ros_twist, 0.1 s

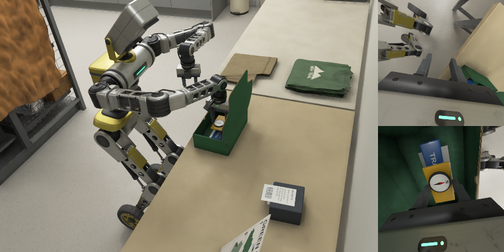R 490 -1 874, 0 0 -100, -100 3 0, 55. L 281 150 924, 0 0 -100, 96 28 0, 44. Base. Camera 955 -1142 1889, -37 67 -64, 91 41 -10

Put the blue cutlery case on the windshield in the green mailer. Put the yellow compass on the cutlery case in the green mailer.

right_twist: {linear: {x: -0.002, y: -0.001, z: -0.077}, angular: {x: 0.00, y: 0.00, z: 0.00}}
right_gripper: {position: 0.049}
left_twist: {linear: {x: 0.000, y: 0.000, z: 0.000}, angular: {x: 0.00, y: 0.00, z: 0.00}}
left_gripper: {position: 0.044}
cmd_vel: {linear: {x: 0.000, y: 0.000}, angular: {z: 0.00}}
